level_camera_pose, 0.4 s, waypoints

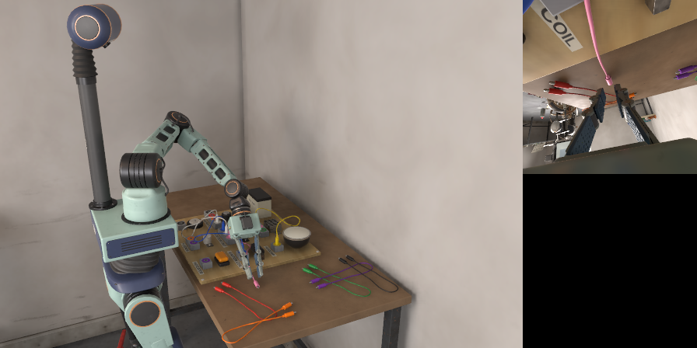R -34 826 1346, 21 71 -67, 95 1 31, 22. Base. Camera 873, 0 35 94, 100 1 0
R492707587521571433595501531022 B500500500

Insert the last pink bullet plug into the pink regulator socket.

R492713587521571433595500530022
